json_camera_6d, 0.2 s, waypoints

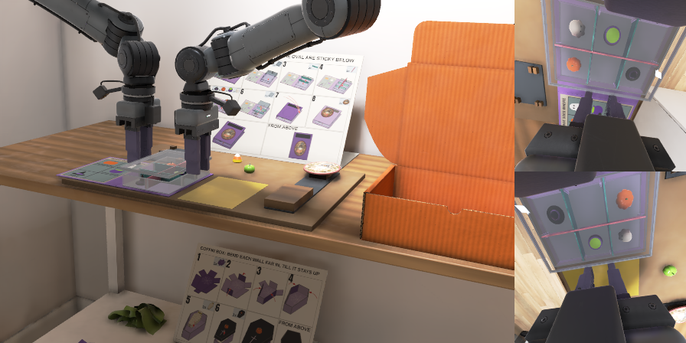R -122 -11 1185, -2 96 28, 41 -24 88, 28. L -254 -33 1241, -5 96 28, -41 24 -88, 29. Base. Camera 376, 3 -96 -28
{"right": {"position": [-0.122, -0.011, 1.185], "rotation": [-0.911, -0.131, 0.390, 0.411, -0.243, 0.879], "gripper": 0.028}, "left": {"position": [-0.254, -0.033, 1.241], "rotation": [0.909, 0.159, -0.385, -0.413, 0.239, -0.879], "gripper": 0.029}, "base": [0.000, 0.000, 0.000]}

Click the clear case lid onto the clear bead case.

{"right": {"position": [-0.126, -0.011, 1.186], "rotation": [-0.908, -0.141, 0.395, 0.419, -0.239, 0.876], "gripper": 0.028}, "left": {"position": [-0.251, -0.031, 1.239], "rotation": [0.909, 0.148, -0.390, -0.416, 0.238, -0.878], "gripper": 0.029}, "base": [0.000, 0.000, 0.000]}
